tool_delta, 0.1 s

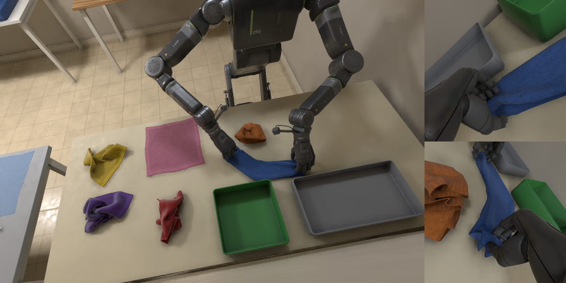R -11 894 451, 5 100 -5, 72 -7 -69, 0, tips 18 44 121, 21 60 125, 4 58 125, -13 54 122, -28 56 110. L 279 891 374, 0 100 0, -16 0 99, 41, tips 15 -19 124, 21 -75 125, 4 -75 125, -13 -76 122, -28 -78 109. Base. Camera 910, -9 87 49, 99 10 0

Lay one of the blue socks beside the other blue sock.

R501498504501501500500t501521490i499482493m501491496r500499500l501500500 L500500500500500500501t500500500m500500500r500500500l500500500 B500500500
